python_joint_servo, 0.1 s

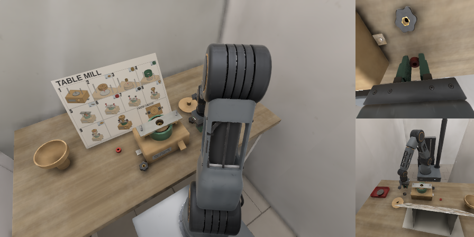R joints 34 19 125 0 36 -35, 363 -207 47, 1 -1 -100, 1 -100 1, 21. Torso joints 488. Base. Camera 7 127 662, 56 -33 -76, -51 -86 0
arm.servo_j([0.600, 0.336, 2.175, -0.003, 0.622, -0.603])
arm.gripper.move(0.021)
torso.move(0.488)
base.move(0.000, 0.000, 0.000)

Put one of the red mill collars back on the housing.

arm.servo_j([0.600, 0.225, 2.145, -0.002, 0.765, -0.604])
arm.gripper.move(0.000)
